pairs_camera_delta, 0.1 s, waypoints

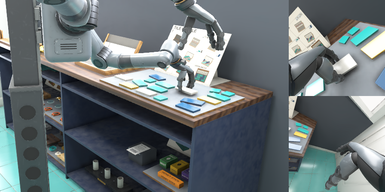R 172 -159 1074, -2 95 32, 96 -7 27, 96, tips 17 -13 122, 29 106 123, 6 107 125, -18 107 121. L 196 -41 1640, -3 95 32, -76 19 -63, 46, tips 16 -15 124, 26 -77 125, 6 -77 125, -13 -42 57. Base. Camera 528, 3 -94 -33

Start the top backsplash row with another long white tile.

R: position x=+0 y=+0 z=+0 rotation rx=+0.5 ry=+0.0 rz=+0.2 thumb thumb_x=+0 thumb_y=+0 thumb_z=+0 | L: position x=-39 y=-58 z=+43 rotation rx=+2.4 ry=+10.1 rz=-1.2 grip=-14 thumb thumb_x=+1 thumb_y=-11 thumb_z=-1 index index_x=+0 index_y=+5 index_z=+0 middle middle_x=+0 middle_y=+5 middle_z=-1 ring ring_x=+0 ring_y=+0 ring_z=+0 | base forward=+0 left=+0 turn_left=+0.0
